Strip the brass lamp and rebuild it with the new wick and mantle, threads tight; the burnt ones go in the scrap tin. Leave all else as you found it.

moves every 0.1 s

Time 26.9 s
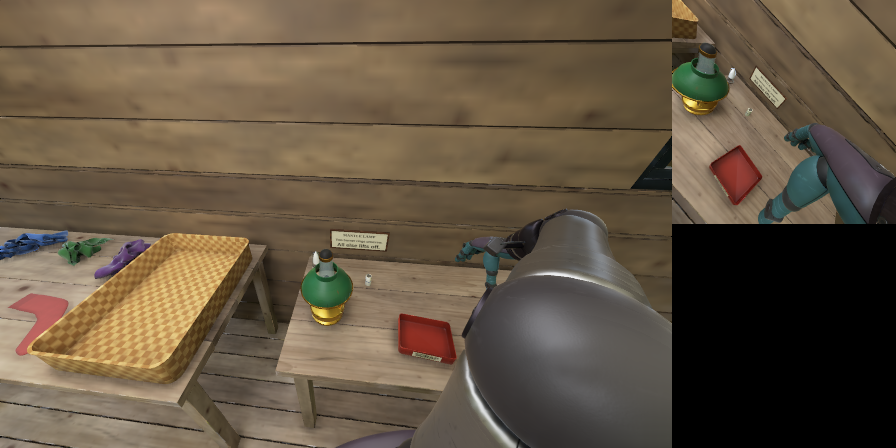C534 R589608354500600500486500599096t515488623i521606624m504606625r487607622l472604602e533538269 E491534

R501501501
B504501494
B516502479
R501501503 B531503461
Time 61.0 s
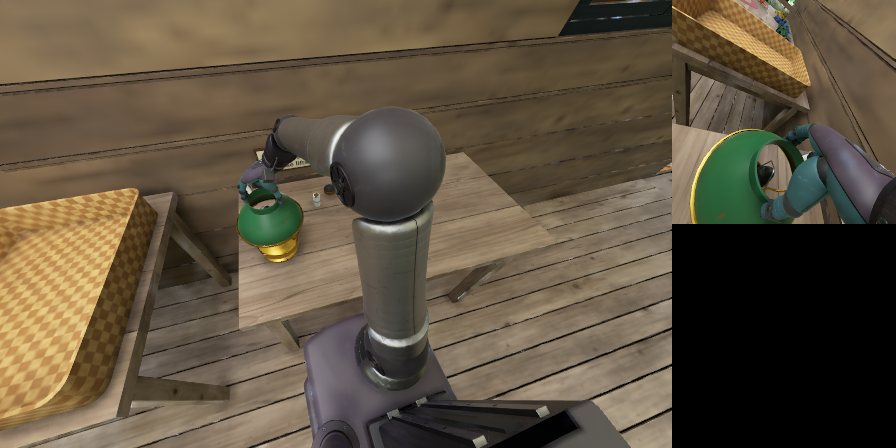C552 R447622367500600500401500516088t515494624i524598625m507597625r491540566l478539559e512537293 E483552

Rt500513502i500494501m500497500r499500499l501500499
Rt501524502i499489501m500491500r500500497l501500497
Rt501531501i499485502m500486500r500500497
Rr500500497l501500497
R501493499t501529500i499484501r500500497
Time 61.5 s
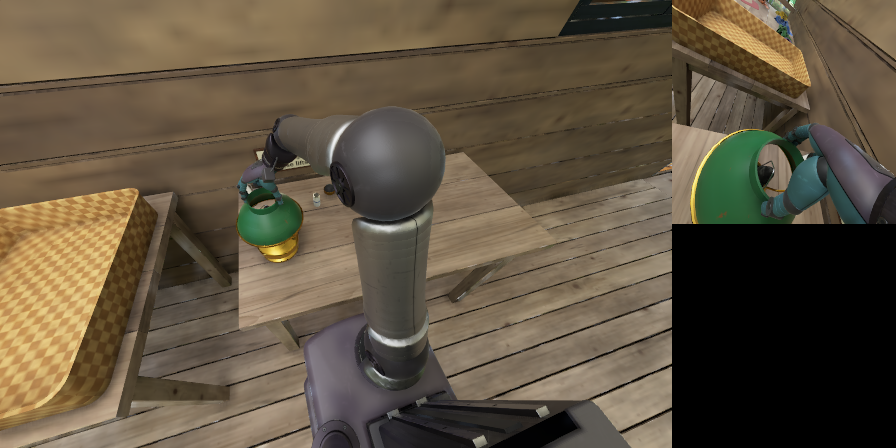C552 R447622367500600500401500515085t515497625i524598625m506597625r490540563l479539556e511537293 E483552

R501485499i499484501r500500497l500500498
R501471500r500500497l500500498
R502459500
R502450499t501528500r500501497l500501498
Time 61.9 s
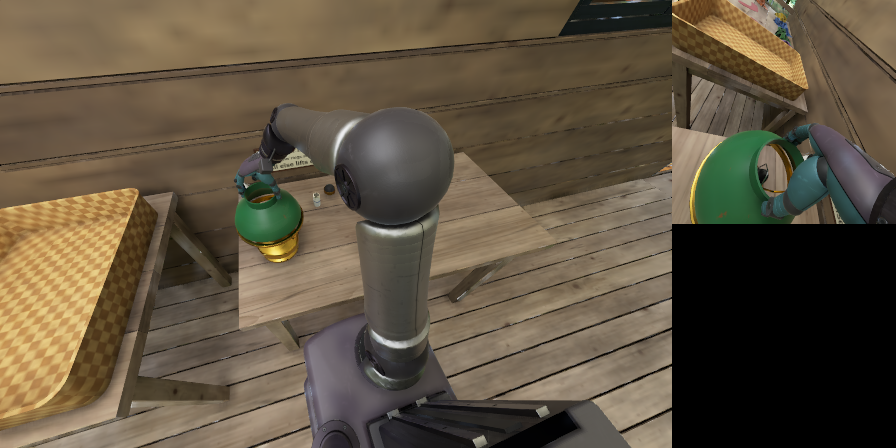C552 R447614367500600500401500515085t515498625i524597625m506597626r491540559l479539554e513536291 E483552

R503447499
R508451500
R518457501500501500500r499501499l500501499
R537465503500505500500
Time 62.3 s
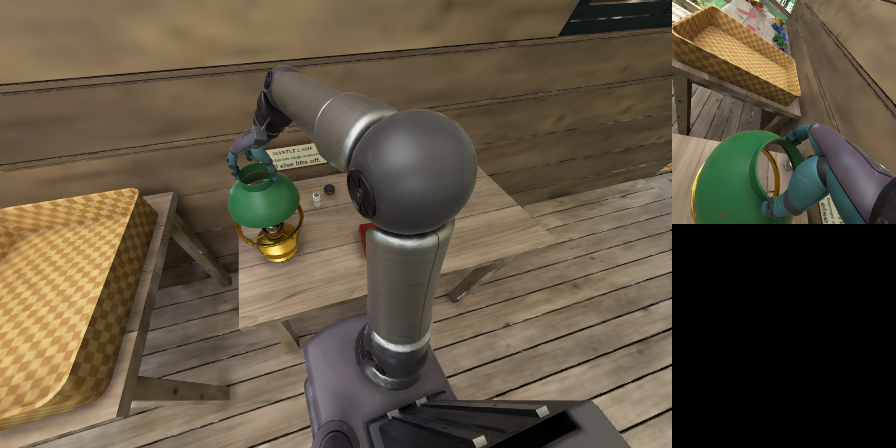C552 R449598367500600500401500516085t515498624i524597625m506597626r490541557l479540552e516535288 E483552

R556471504500510500500
R571478505500515500500r500501499l500501499
R579484505500519500500
R581490505500521500500
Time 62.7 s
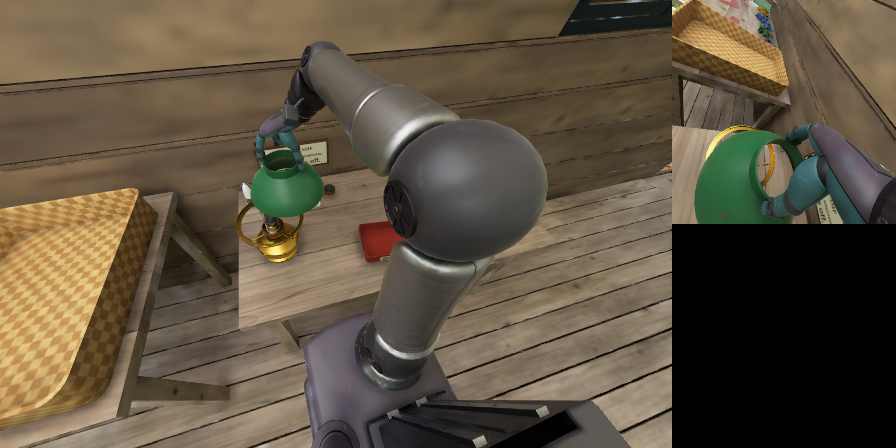C552 R470590369500600500405500530085t515498624i524597625m506597626r490542556l478542551e523533280 E483552

R582494506500522500500
R583497506499522500500
R583498506499523499500
R583500506500523499500
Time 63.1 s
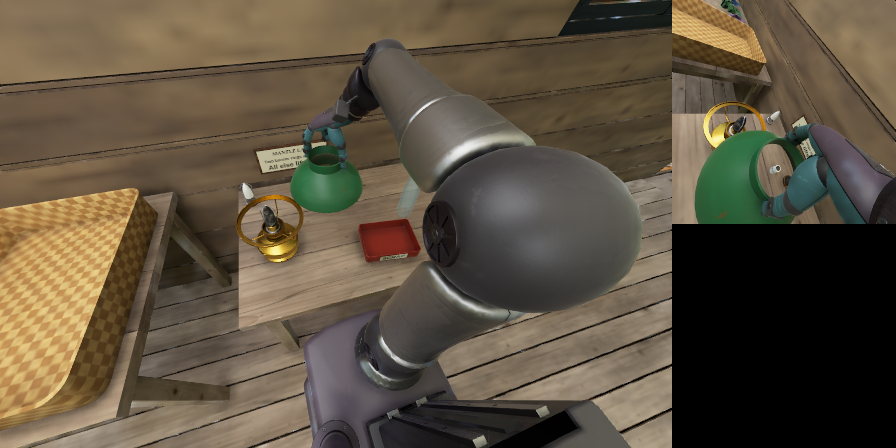C552 R497589371500600500416500554085t515498624i524597625m506597626r490542556l478542551e528532272 E483552

R578501505500521499500
R556502503500515500500
hold
hold
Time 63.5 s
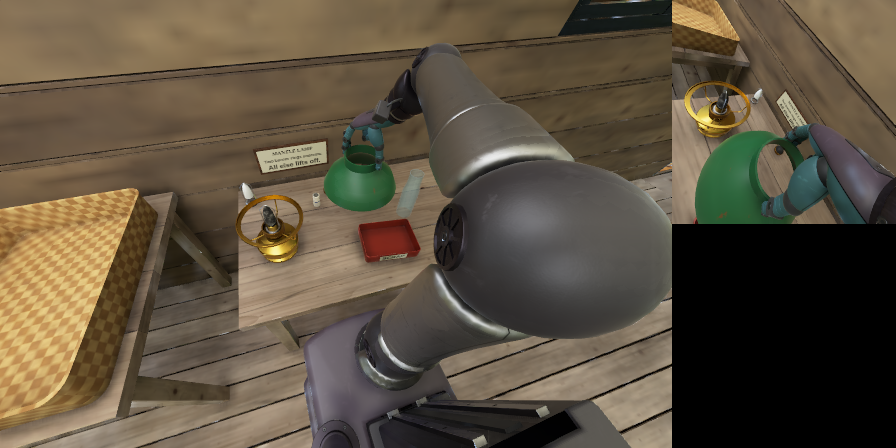C552 R518590372499600500428500569085t515498624i524597625m506597626r490542556l478542551e528533269 E483552

R502499500
hold
hold
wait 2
R499499499
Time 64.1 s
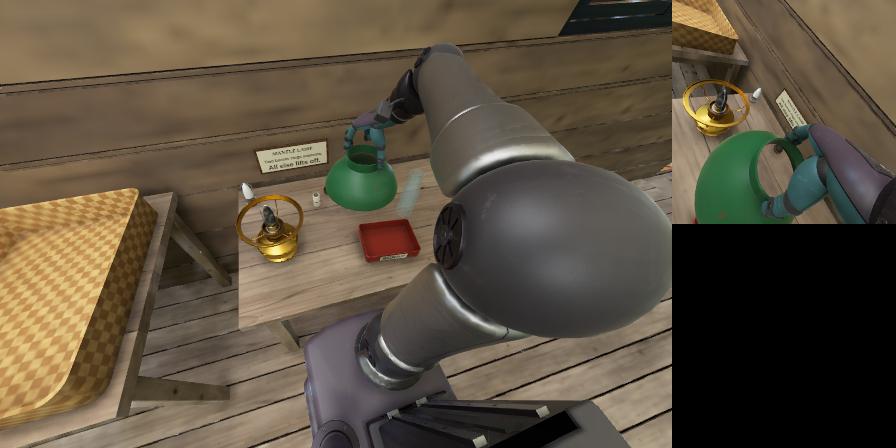C552 R518590373500600500428500569085t515498624i524597625m506597626r490542556l478542551e528532269 E483552

hold
hold
hold
hold
R527502502500508500500
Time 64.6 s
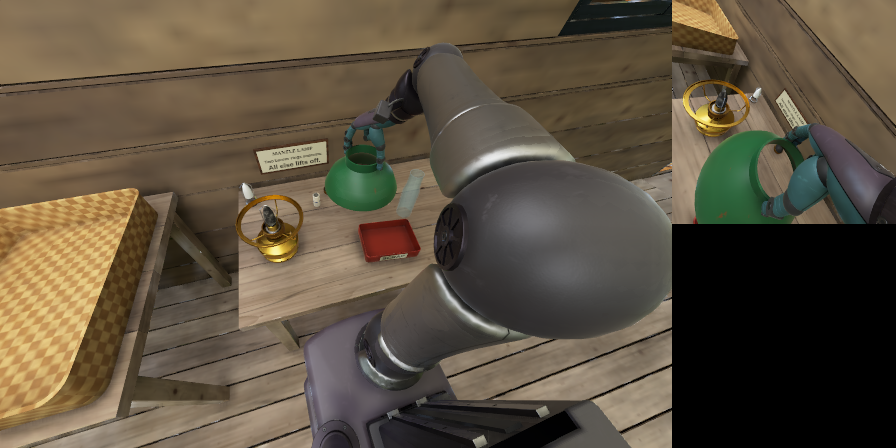C552 R518590373500600500428500569085t515498624i524597625m506597626r490542556l478542551e528532269 E483552

R554504504500515500500
R576506506500521500500
R581507506500522500500
R582509506500522500500
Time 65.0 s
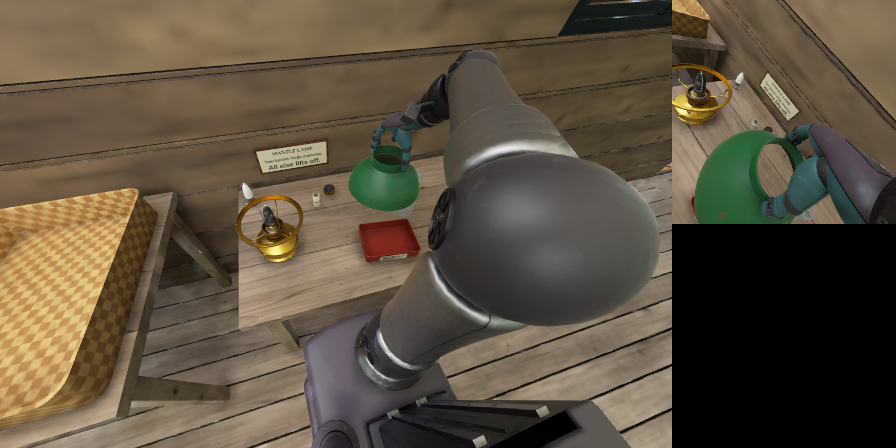C552 R538591374500600500443500582085t515498624i524597625m507597626r490542556l478542551e527532271 E483552

R582510506500523500500
R582512506500523499500
R581513506500523499500e497504539
R581515506500523499500
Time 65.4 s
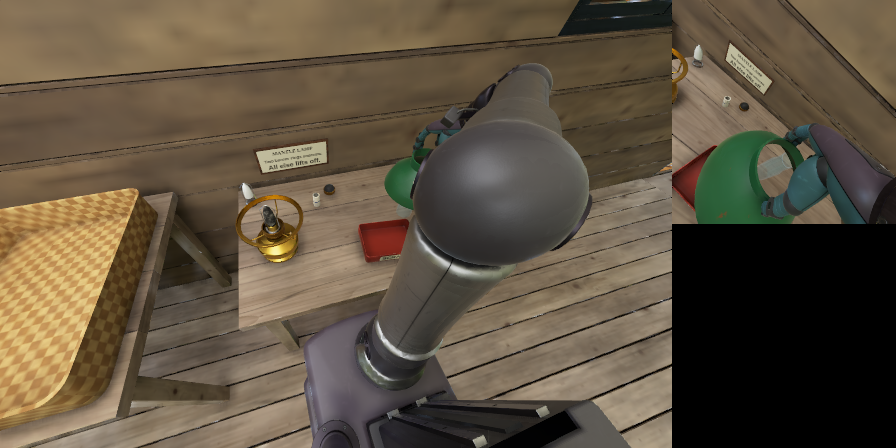C552 R566596376499600500467500594085t515498624i524597625m507597626r490542556l478542551e526533282 E483552

R580516506500522499500
R580519505501522499500
R578523505501521499500
R574529504500519500500
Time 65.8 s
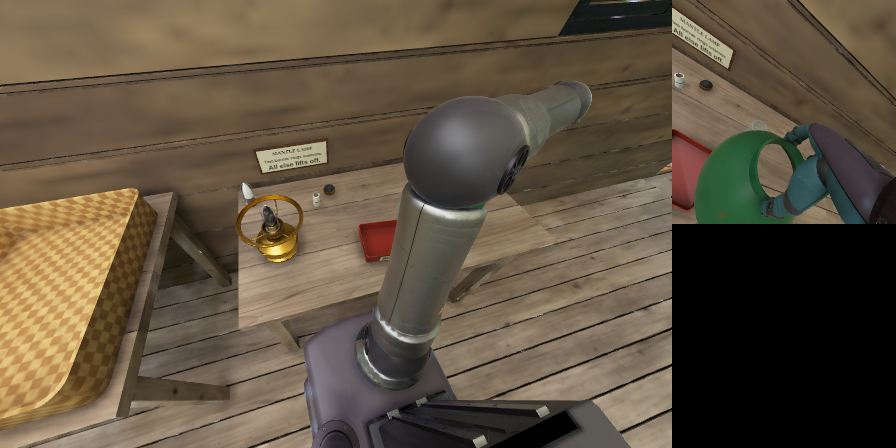C552 R593602378500600500492500600085t515498624i524597625m507597626r490542556l478542551e529537299 E483552

R566534504500514500500
R548539503500509500500
R529543501e517515526
R512551500e511512520
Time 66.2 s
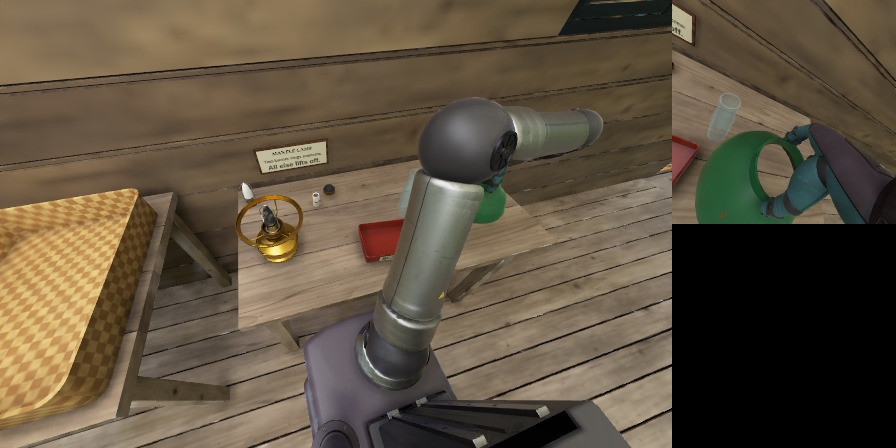C552 R611615380499600500505500600085t515498624i524597625m507597626r490542556l478542551e538543312 E483552

R504559499e510512519
R500565499e512513519
R499568498e514515520
R499569498e517518521
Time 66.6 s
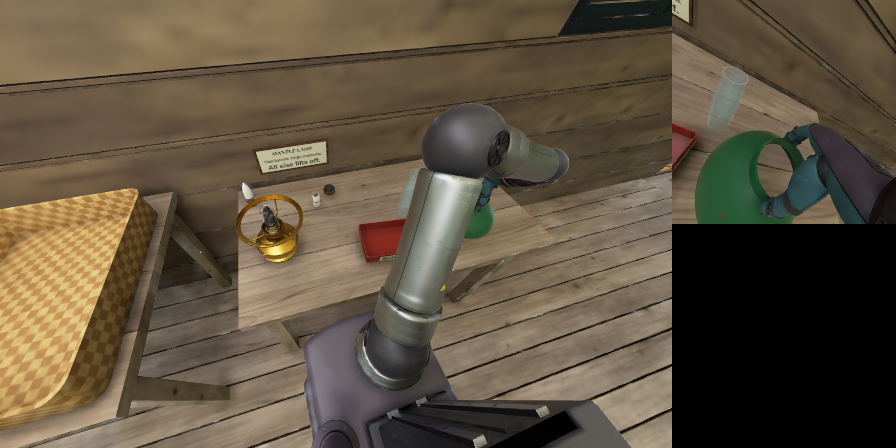C552 R612636380499600500505500600085t515498624i524597625m507597626r490542556l478542551e542547318 E483552

R499567498e519520521
R500559498e518519519
R500548499
R500534498
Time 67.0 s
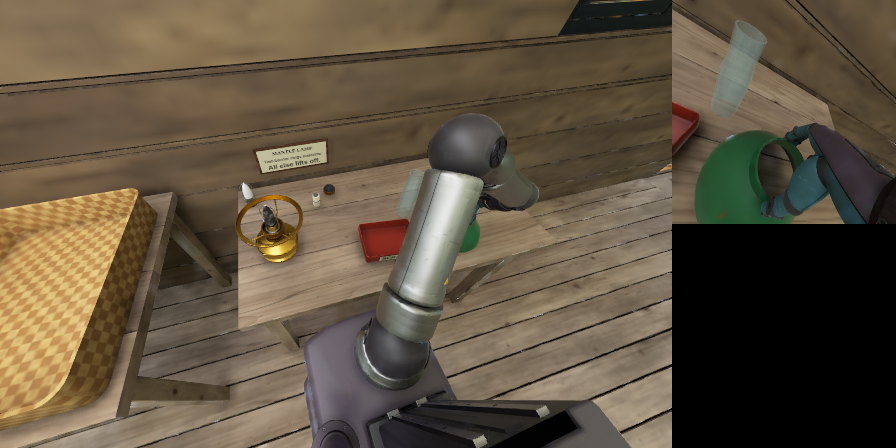C552 R612657380500600500505500600085t515498624i524597625m507597626r490542556l478542551e548554325 E483552

R499521499
R499510499
hold
hold
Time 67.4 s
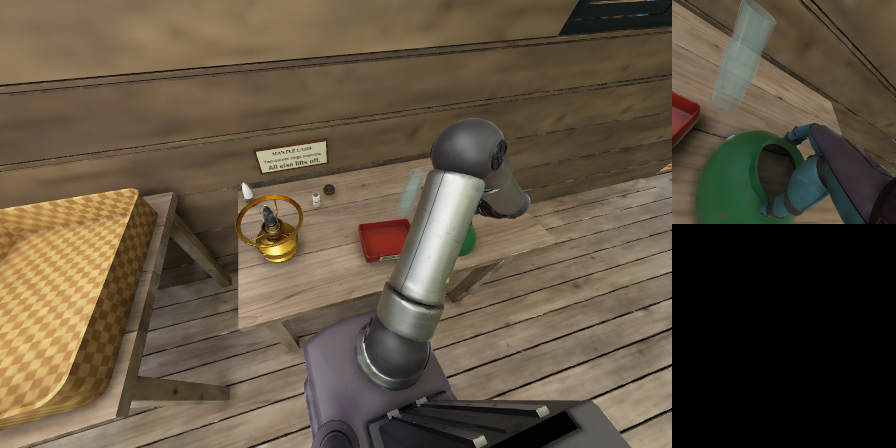C552 R612663380500600500506500600085t515498624i524597625m507597626r490542556l478542551e551556327 E483552

hold
R500500499t500514501i500492501m500493500
Rt500501500i500500501m500499500
Rt500498500i500502500m500502500
R499500499500499500500t500496500i500504500m500504500
Rt500492499i500505499m500508500r500499502l500499501
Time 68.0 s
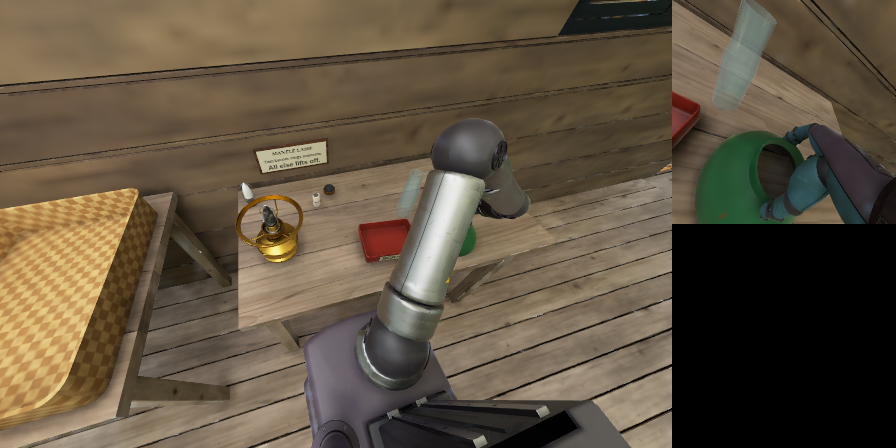C552 R612663380500600500505500600091t515494624i524601625m507600625r490542556l478542551e551556327 E483552

R499498499i500506499r500497503l501497503
R500492499r500499506l500499504
R500484499i500501500r500500504l500499503
R497471499500499500500r500500503l501499505
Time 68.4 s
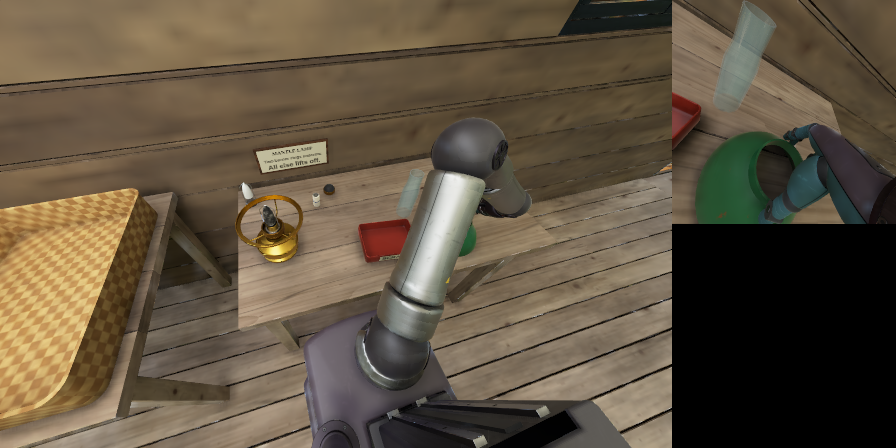C552 R612661380500600500505500600096t515487623i524607624m507606625r490540561l478540555e550555326 E483552

R492460498500498500500r500500502l501499504
R478450497500495499500r500500502l501500504
R462446495500490500500r500500502l500500502
R446447494500485500500r500500502e464471463
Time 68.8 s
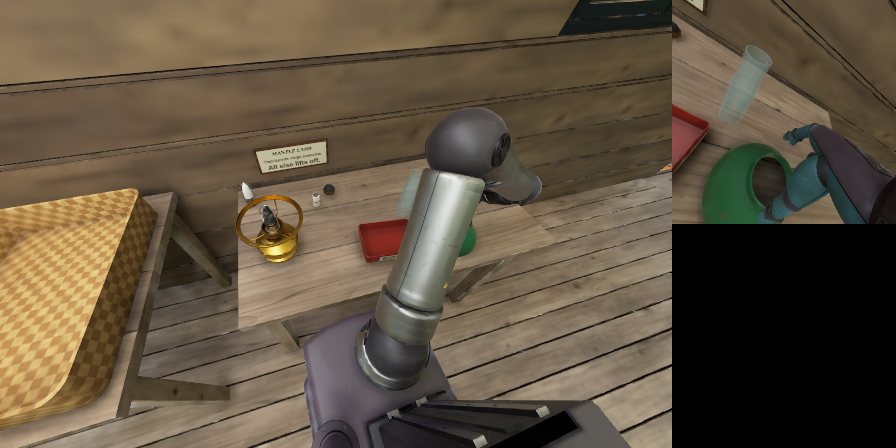C552 R606646379500600500499500600096t515487623i524606624m507607625r490540564l479539559e543548319 E483552

R435452493500480500500r500500502e465473460
R429458493500477500500
R425463493500475500500
R424468492499475501500
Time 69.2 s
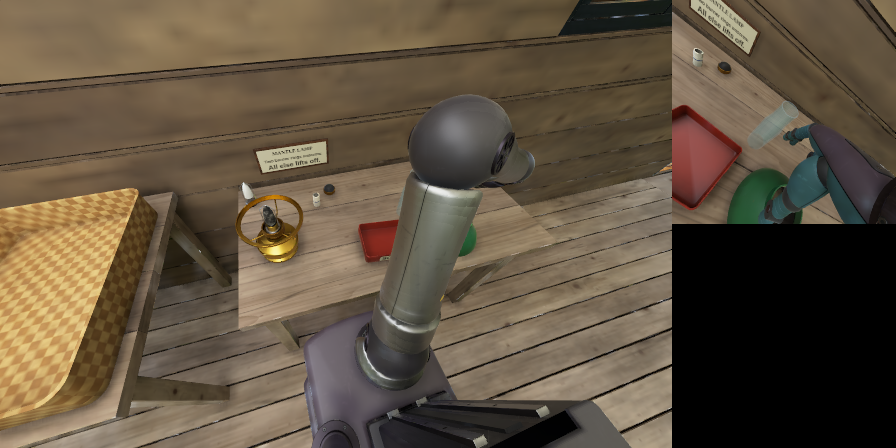C552 R583631378501600501475500597096t515487623i524606624m507607625r490540566l479539560e532539304 E483552

R422471492499475501500
R421473492499475501500
R421475492500475500500
R420477492500475500500
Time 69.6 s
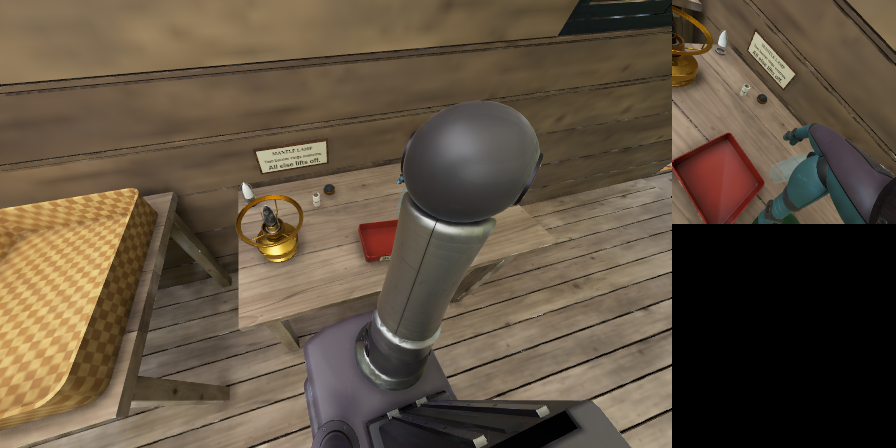C552 R557622376500600500448500585096t515487623i524606624m507607625r490540566l479539560e527534290 E483552

R420479492500475501500
R419481492500475501500
R419483492500475501500
R419484492500475500500
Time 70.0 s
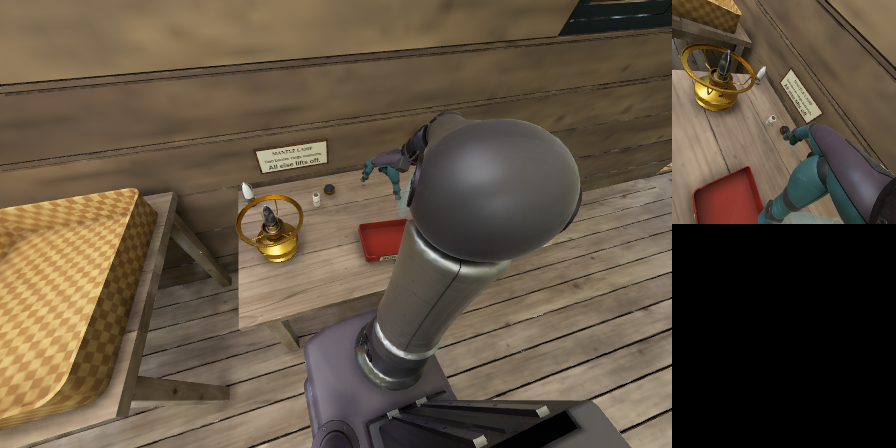C552 R530616374500600500425500567096t515487623i524606624m507607625r490540566l479539560e526533280 E483552

R419485492500475500500
R419487492500475501500
R418489492500475501500
R418491492500475501500
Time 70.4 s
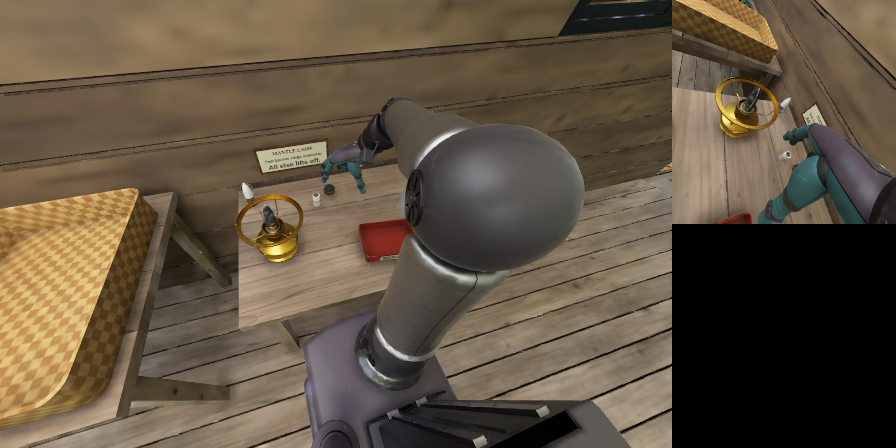C552 R502611372501600500409500542096t515487623i524606624m507607625r490540566l479539560e525533279 E483552

R418493492500475501500
R418495492500476501500
R418498492500476500500
R419503492500478500500e474508528
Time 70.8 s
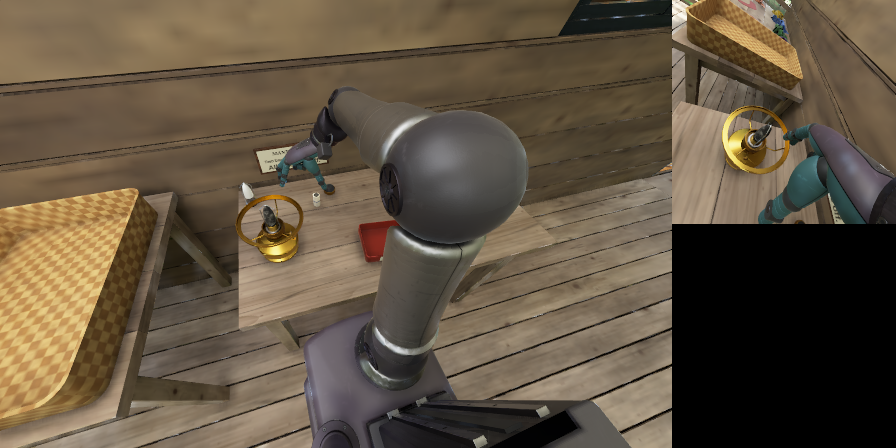C552 R474609369501600500401501514096t515487623i524606624m507607625r490540566l479539560e521534286 E483552

R422509492500480501500
R435517493500486501500
R451523494500492501500
R472526497
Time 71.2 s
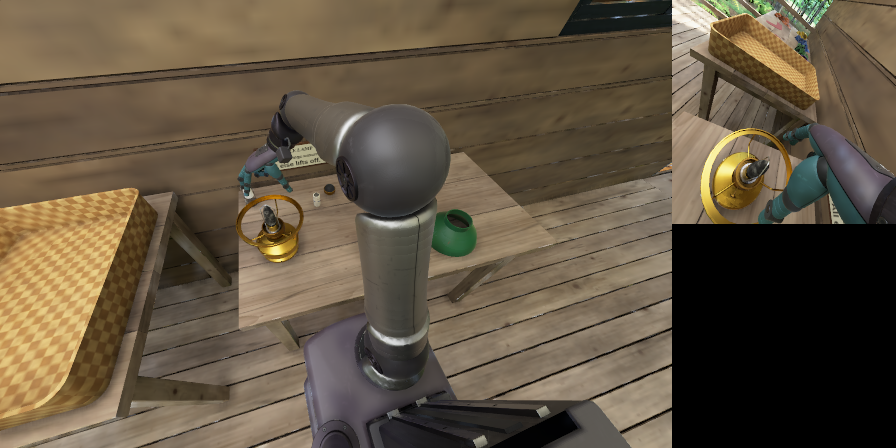C552 R451614367501600500400501496096t515487623i524606624m507607625r490540566l479539560e512537295 E483552

R487525498
R497518499
hold
hold
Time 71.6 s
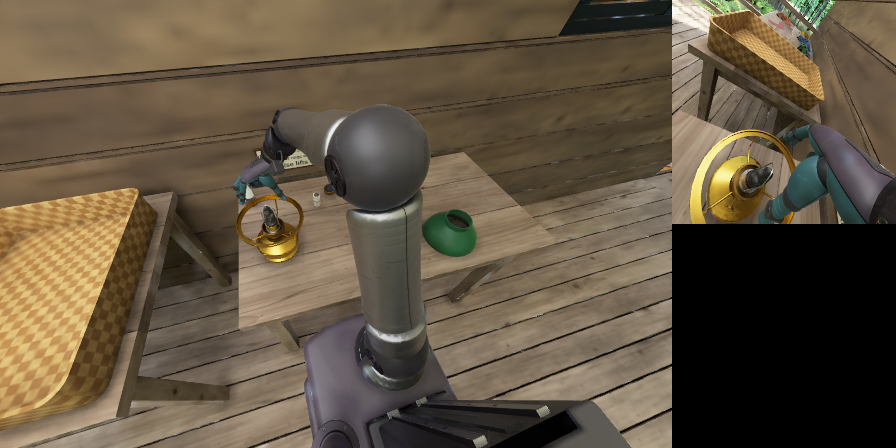C552 R447621367500600500400500495096t515487623i524606624m507607625r490540566l479539560e510538298 E483552

R501500499500499500500
hold
hold
hold
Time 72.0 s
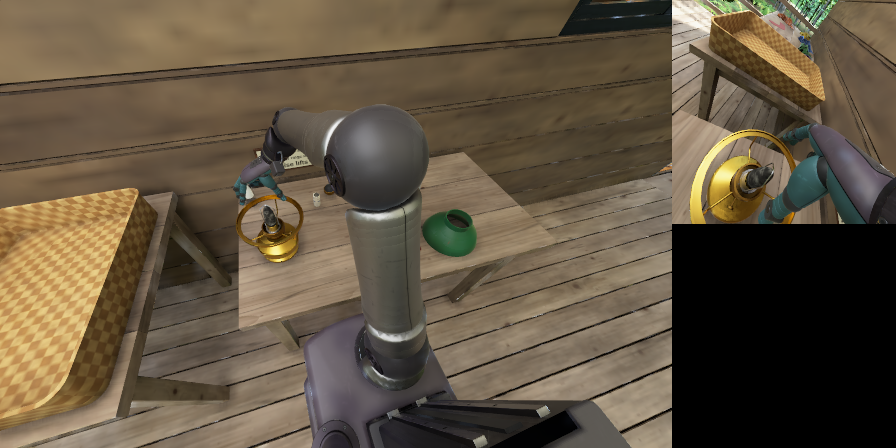C552 R447621367500600500400500494096t515487623i524606624m507607625r490540566l479539560e510538298 E483552

hold
hold
R502498500
hold
hold
R502499499
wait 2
Ri499500500m500499500
Ri497500500m499483499
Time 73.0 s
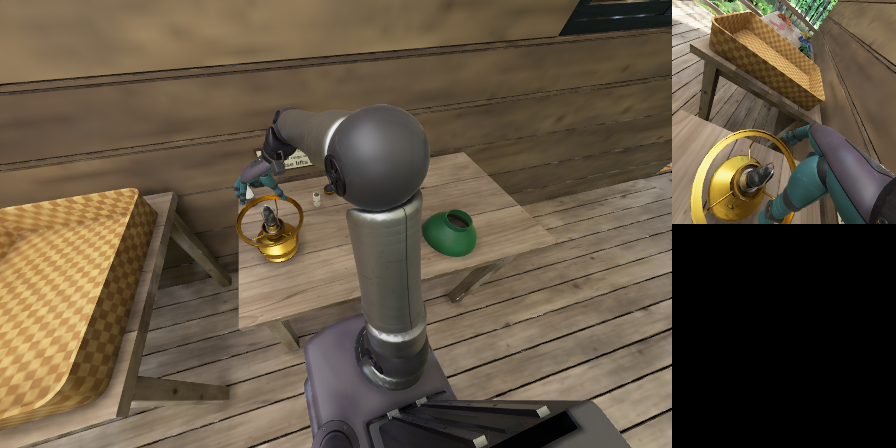C552 R447621367500600500400500494096t515487623i523606624m507605625r490540566l479539560e510538298 E483552

Ri494500500m498456487
Ri493500499m499444463
Rm501462456
Rm501484470
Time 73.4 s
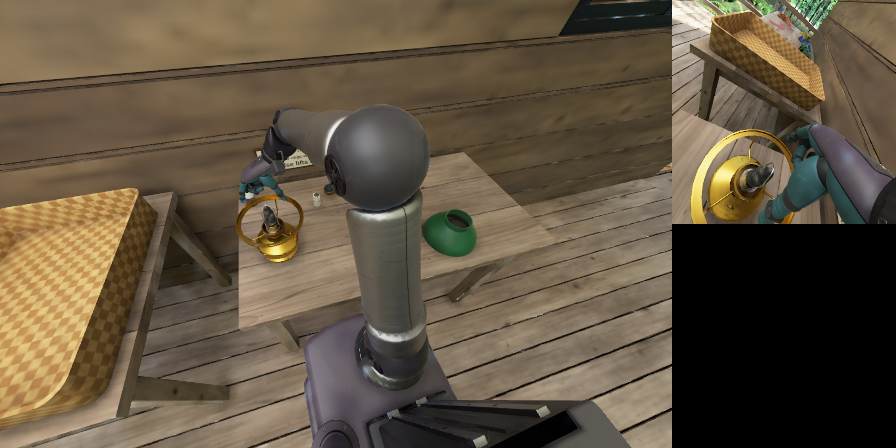C552 R447621367500600500400500494073t515487623i516606623m506546584r490540566l479539560e510538298 E483552

Ri499500500
Rm500498493
hold
hold
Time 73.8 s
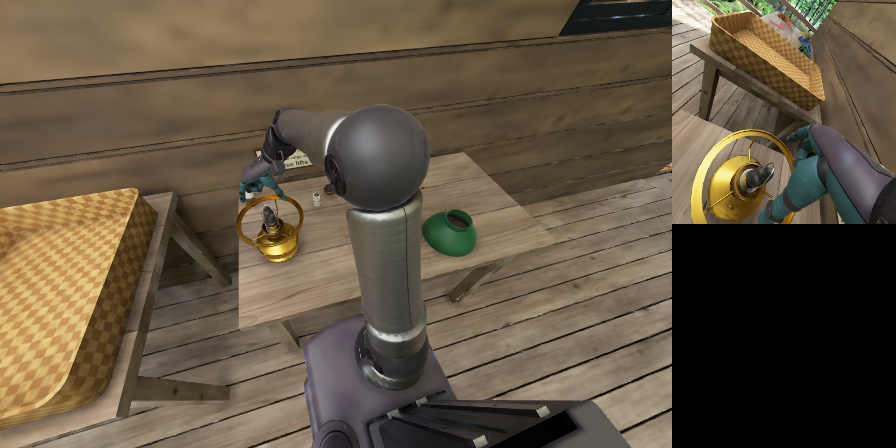C552 R447621367500600500400500494072t515487623i515606624m506543575r490540566l479539560e510538298 E483552

hold
R501508499500502500500t501505502i500492502
R500516499500503501500t501512502i500482502
R500526499500504501500t500511501i500484501
R500529499t500512500i500490500
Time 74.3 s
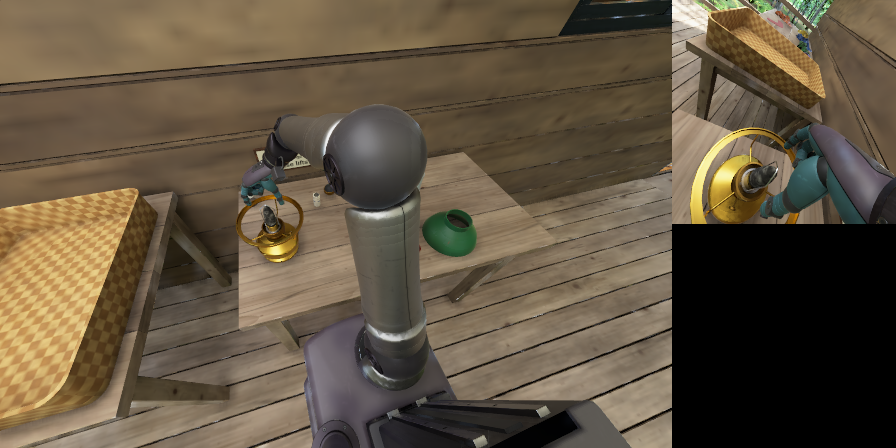C552 R447625367500600500400500497053t515498625i515589626m506543574r490540566l479539560e510539299 E483552

R501526499t500510500
R501520499t500503500i500495500
Rt500503500i500499500
Rt500503500i500497500
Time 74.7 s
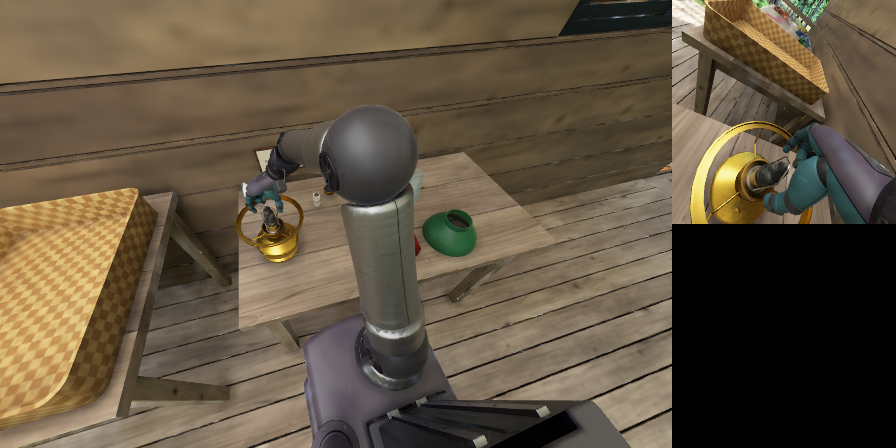C552 R447633367500600500400500498043t515505625i515584625m506543574r490540566l479539560e508540301 E483552

Rt500508500i500494500m500500498r500500498l500501498
R501500500t500501500i500502500m501500500r499500500l500501500
Rm500500501r500500501
Rm500500501r500500501l501500501
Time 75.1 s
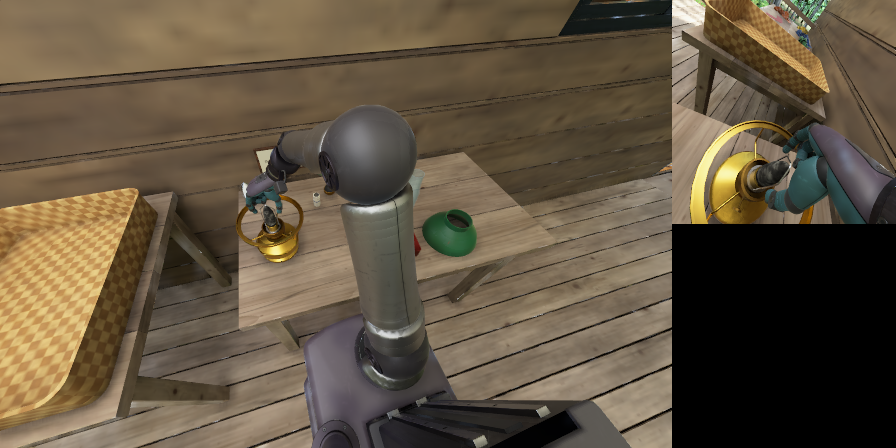C552 R447634367500600500400500498040t515509625i515585626m506543574r490540566l478540559e508540302 E483552

hold
hold
R501499499500502500500t500504500i500495500
R501499499500503500500
Rt500504500i500495500
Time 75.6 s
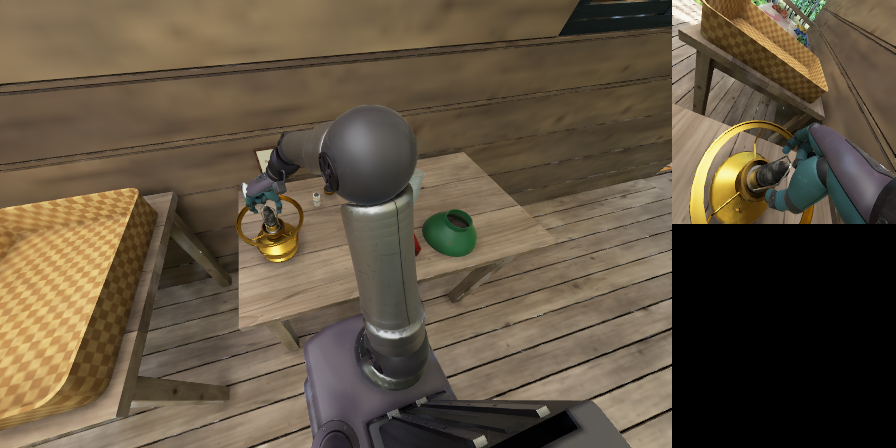C552 R447634367500600500400500500036t515511625i515581626m506543574r490540566l479539560e508540301 E483552

Rt500503500i500495500
R502499499500500500500t500503500i500495500
Rt500503500i500495500
R502499499500499500500t500504500i500495500
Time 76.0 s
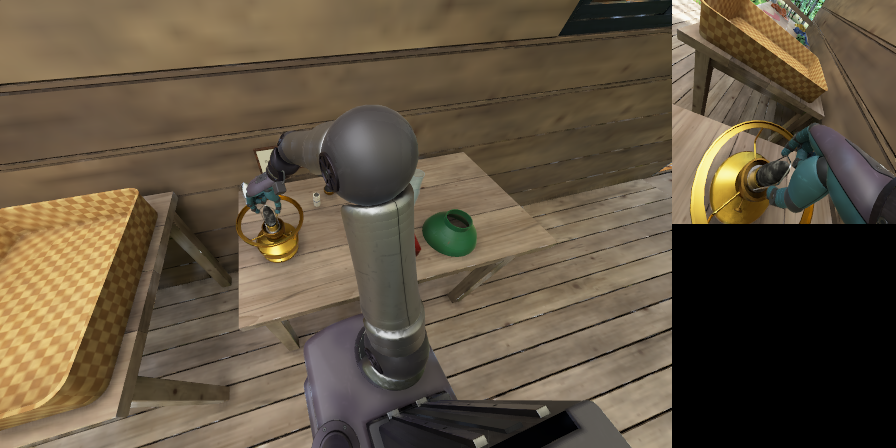C552 R447633367500600500400500500030t515514625i515576626m506543574r490540566l479539560e509540301 E483552

Rt500504500i500495500
R501499500500499500500t500501500i500498500
Rt500505499i500495499m500500498r500500498l500500499
R501499500500499500500t500506499i500494499m500500497r500500497l500500497
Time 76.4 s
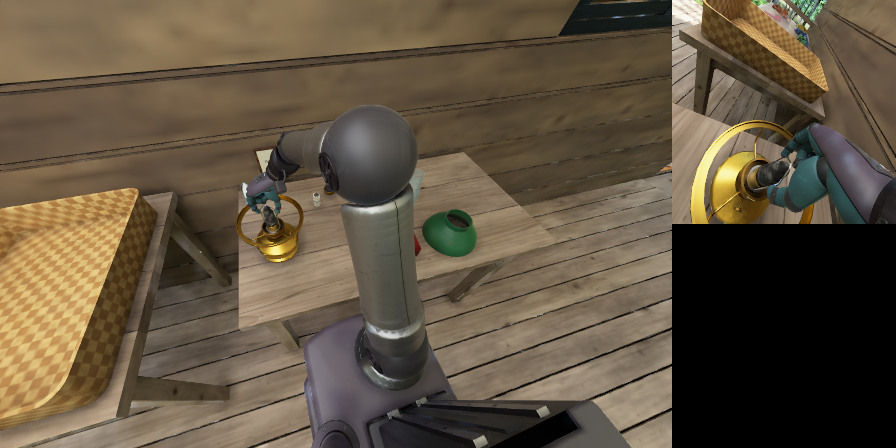C552 R447633367500600500400500499028t515515624i515574626m506543573r490540565l479540559e508540301 E483552

Rt500507499i500493499m500500497r500500497
R501499499501499500500m500500497r500500497l500500498
Rm500500497r500500497l500500498
Rm500500497l500500498
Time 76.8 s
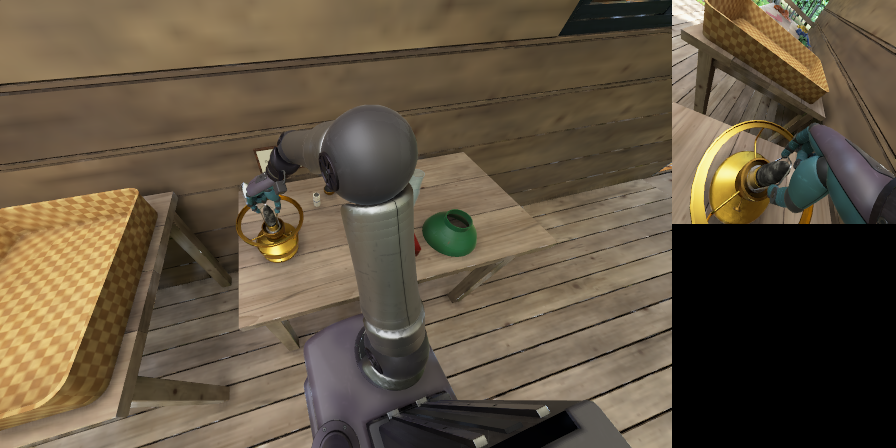C552 R447633367500600500400500498028t515516624i515574625m506543569r490540561l479540556e508540301 E483552

hold
Rm500501498r500501499l500501498
hold
R501496500
R501489500r500501499
R501479499
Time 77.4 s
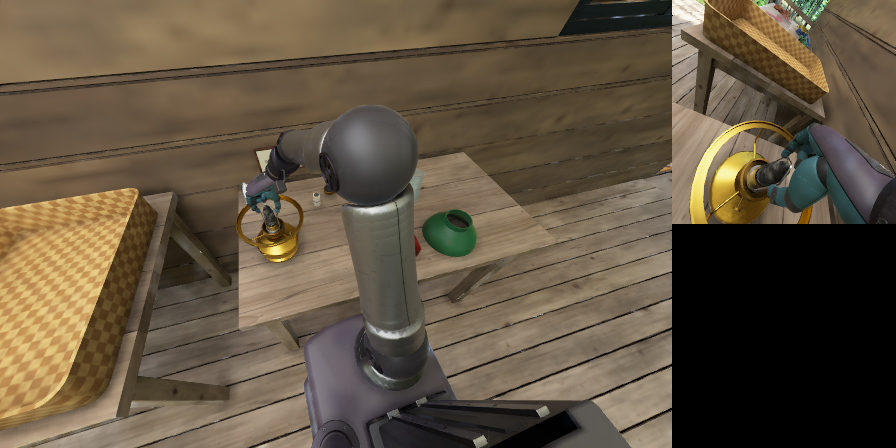C552 R447632367500600500400500498028t515516624i515574625m506544567r490541560l478541553e509540301 E483552

R502469499
R502463499
R502459499
R505459500
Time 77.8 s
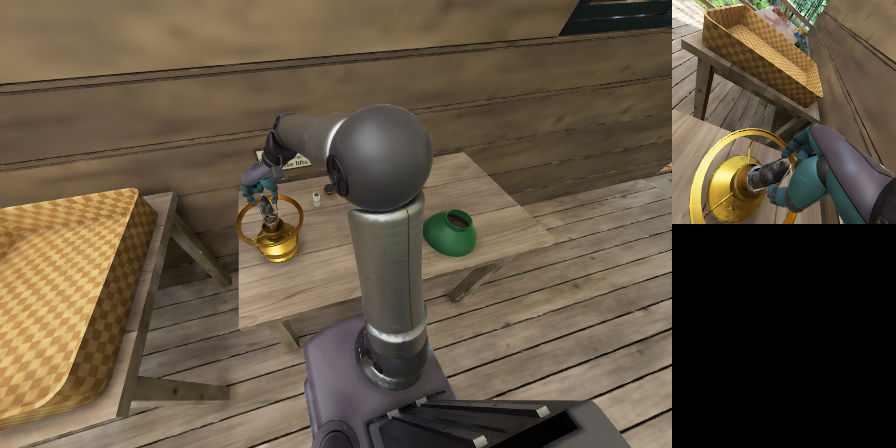C552 R447621367500600501400500498028t515516624i515574625m506544567r490542559l478541553e511538297 E483552

R511460500499501500500
R526465500499506500500
R546472499500512500500
R564482499500519500500
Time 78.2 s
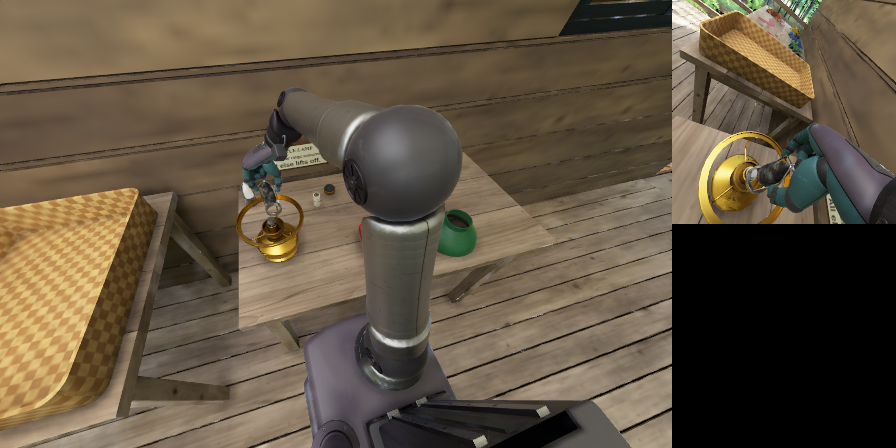C552 R454609367500600500400500504028t515516624i515574625m506544567r490542559l478541553e516535291 E483552

R576491499500524500500
R581500499500527500500
R583506499500529500500
R583510498500529500500
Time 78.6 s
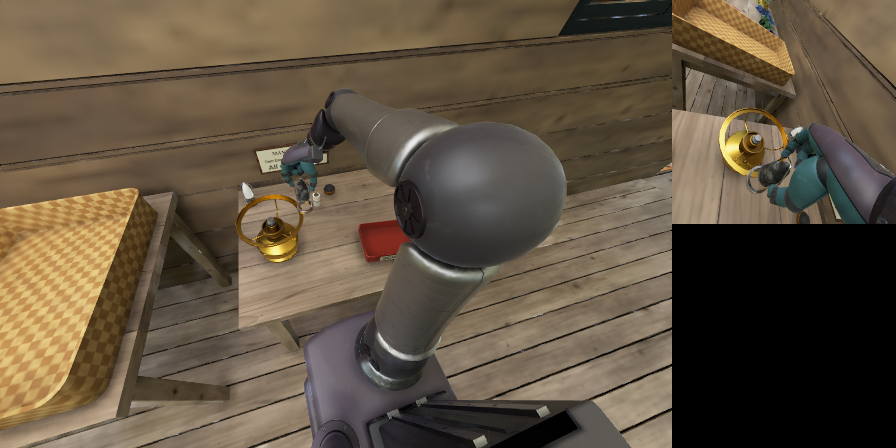C552 R480608367500600500406500533028t515516624i515574625m506544567r490542559l478541553e524533278 E483552

R583513499500530500500
R582516499500530500500
R581519499500530499500
R580522499500529499500
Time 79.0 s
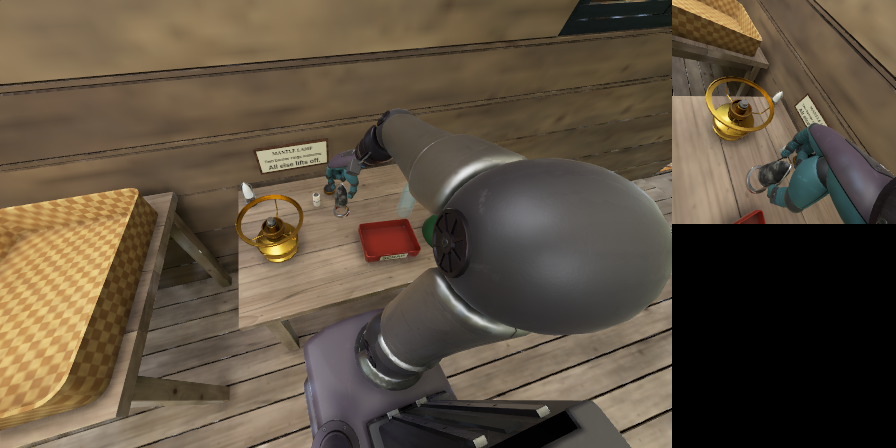C552 R507613367499600500423499564028t515516624i515574625m506544567r490542559l478541553e528532269 E483552

R580524499500529499500
R579526499500529499500
R578529499500530499500
R576533500500530499500
